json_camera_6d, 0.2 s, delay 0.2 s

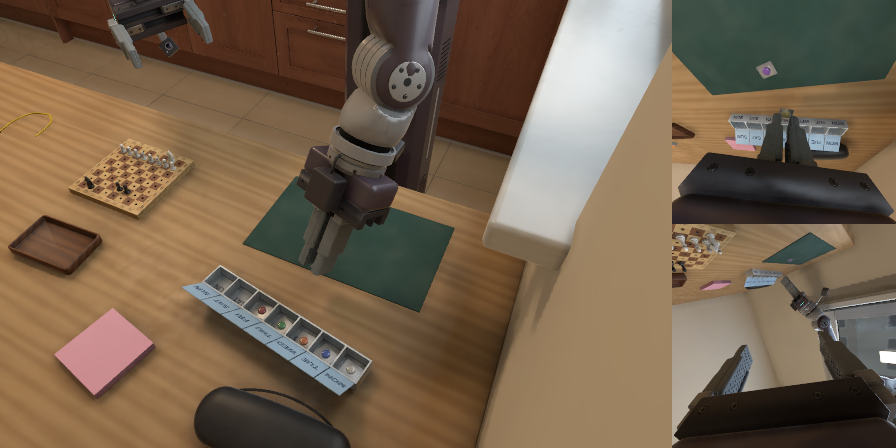R -234 -255 683, 51 68 -53, 86 -43 27, 94. L -21 40 563, -34 84 44, 69 53 -49, 11. Camera 500, 0 -67 -74
{"right": {"position": [-0.234, -0.255, 0.683], "rotation": [0.042, 0.593, 0.804, 0.858, -0.433, 0.274], "gripper": 0.094}, "left": {"position": [-0.021, 0.040, 0.563], "rotation": [0.637, -0.140, 0.758, 0.694, 0.532, -0.486], "gripper": 0.011}}

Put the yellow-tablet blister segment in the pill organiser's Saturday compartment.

{"right": {"position": [-0.234, -0.255, 0.683], "rotation": [0.042, 0.593, 0.804, 0.858, -0.433, 0.275], "gripper": 0.094}, "left": {"position": [-0.096, 0.050, 0.557], "rotation": [0.631, -0.127, 0.765, 0.696, 0.530, -0.485], "gripper": 0.009}}
